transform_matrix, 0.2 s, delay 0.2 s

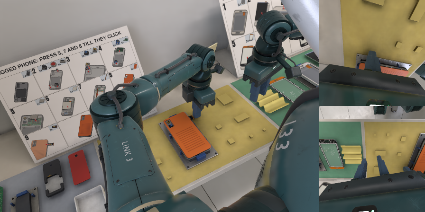R 385 -221 920, 0 0 -100, -17 99 0, 30. L 478 -68 850, 1 7 -100, -100 7 0, 0. Base. Camera 39 223 1422, 66 -26 -70, -47 -87 -13
right matrix: -0.986 -0.168 0.004 0.385 -0.168 0.986 -0.001 -0.221 -0.004 -0.001 -1.000 0.920; gripper: 0.030
left matrix: -0.066 -0.998 0.007 0.478 -0.995 0.066 0.069 -0.068 -0.069 -0.003 -0.998 0.850; gripper: 0.000
base: 0.000 0.000 0.000

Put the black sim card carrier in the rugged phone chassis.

left matrix: -0.066 -0.998 0.007 0.478 -0.995 0.067 0.069 -0.064 -0.069 -0.002 -0.998 0.850
